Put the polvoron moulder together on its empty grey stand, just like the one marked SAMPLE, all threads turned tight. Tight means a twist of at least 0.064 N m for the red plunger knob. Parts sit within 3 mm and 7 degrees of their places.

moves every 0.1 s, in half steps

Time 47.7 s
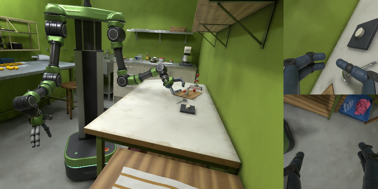C517 R366639445527594478507476403126t500425646i512574647m488574647e342572525 L575571525578521440457586474022t500520630i512481631m488481630e463577588

L488514530540528495500
L488516530538528495500
L488514528538528495500
L488516530538528495500
L488516530540528495500
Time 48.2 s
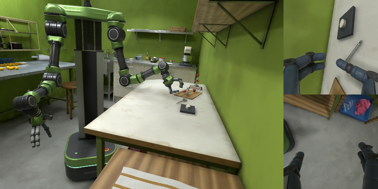C517 R366639445527594478507476403126t500425646i512574647m488574647e342572525 L572574530567534434459591505022t500520630i512481631m488481630e468576587

L486516529540528495500
L487514527538526495500
L487514527536526495500
L488512523531522495500
L491508518526518497500
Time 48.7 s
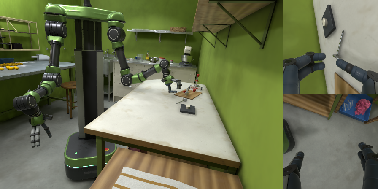C517 R366639445527594478507476403126t500425646i512574647m488574647e342572525 L569579536554552434467586540022t500520630i512481631m488481630e471575586

L495504511
hold
L498500504
hold
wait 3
R499500502 L497500501
